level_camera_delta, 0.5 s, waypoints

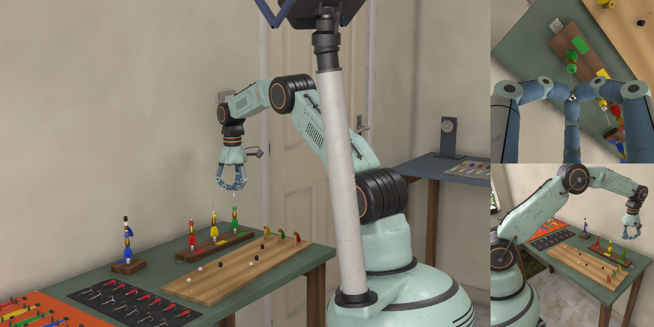R -50 512 1919, 0 100 -1, -32 -1 -95, 7, tips 0 -12 132, 10 5 132, -10 6 132. Base. Camera 679, -1 22 98, 100 2 0

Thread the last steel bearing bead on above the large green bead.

R501506501501500500493t500502499i497498498m503498498 B500500500
